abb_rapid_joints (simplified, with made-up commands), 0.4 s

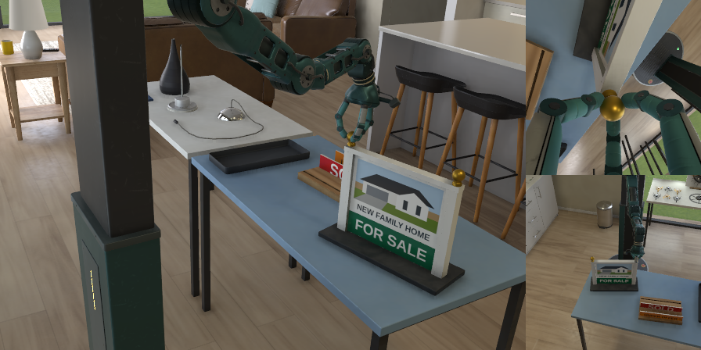R joints -17 49 51 -7 -75 -167, 618 162 317, -23 -2 -97, -97 -7 23, 25, tips 0 -22 152, 18 10 151, -17 10 151. Torso joints 825. Base. Camera -405 -1027 890, 48 78 -41, 86 -51 3
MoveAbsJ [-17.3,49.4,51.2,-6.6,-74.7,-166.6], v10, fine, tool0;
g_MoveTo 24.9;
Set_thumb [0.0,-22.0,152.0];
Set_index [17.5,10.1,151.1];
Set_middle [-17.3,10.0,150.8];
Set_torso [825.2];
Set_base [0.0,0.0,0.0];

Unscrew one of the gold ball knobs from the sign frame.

MoveAbsJ [-17.1,49.3,51.9,-6.1,-74.6,-166.7], v10, fine, tool0;
g_MoveTo 10.8;
Set_thumb [0.0,-14.9,148.9];
Set_index [9.7,6.2,147.1];
Set_middle [-11.5,7.1,147.9];
Set_base [0.2,0.0,0.0];
